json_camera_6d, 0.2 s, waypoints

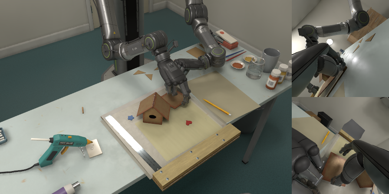R 131 -11 1157, 5 78 63, 58 49 -65, 97, tips 18 -2 148, 28 113 149, 7 113 149, -12 48 79, -25 47 71. L 118 -71 1254, -57 80 17, 77 46 44, 0, tips 17 -57 144, 29 -62 149, 6 -63 150, -12 -49 72, -26 -48 65. Camera 1557, 0 -74 -68
{"right": {"position": [0.131, -0.011, 1.157], "rotation": [0.814, -0.394, 0.428, 0.579, 0.488, -0.653], "gripper": 0.097, "thumb": [0.018, -0.002, 0.148], "index": [0.028, 0.113, 0.149], "middle": [0.007, 0.113, 0.149], "ring": [-0.012, 0.048, 0.079], "little": [-0.025, 0.047, 0.071]}, "left": {"position": [0.118, -0.071, 1.254], "rotation": [-0.275, -0.384, 0.881, 0.772, 0.458, 0.441], "gripper": 0.000, "thumb": [0.017, -0.057, 0.144], "index": [0.029, -0.062, 0.149], "middle": [0.006, -0.063, 0.150], "ring": [-0.012, -0.049, 0.072], "little": [-0.026, -0.048, 0.065]}}

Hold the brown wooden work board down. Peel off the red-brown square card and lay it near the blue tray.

{"right": {"position": [0.135, -0.003, 1.158], "rotation": [0.773, -0.431, 0.466, 0.634, 0.489, -0.599], "gripper": 0.114, "thumb": [0.018, -0.012, 0.147], "index": [0.028, 0.124, 0.149], "middle": [0.007, 0.124, 0.149], "ring": [-0.012, 0.048, 0.079], "little": [-0.025, 0.047, 0.071]}, "left": {"position": [0.118, -0.068, 1.257], "rotation": [-0.286, -0.384, 0.878, 0.770, 0.453, 0.449], "gripper": 0.000, "thumb": [0.019, -0.055, 0.146], "index": [0.027, -0.058, 0.148], "middle": [0.008, -0.056, 0.148], "ring": [-0.012, -0.049, 0.074], "little": [-0.025, -0.047, 0.067]}}
